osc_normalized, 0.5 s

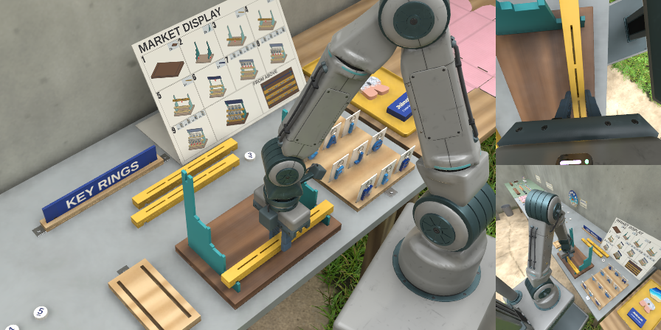R 348 98 855, -1 -1 -100, -96 27 0, 24. Base. Camera -35 821 1895, 38 -59 -71, -84 -54 0

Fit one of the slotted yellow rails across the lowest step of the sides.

[0.002, 0.012, -0.035, 0.000, 0.000, 0.000, 1.00, 0.000, 0.000, 0.000]
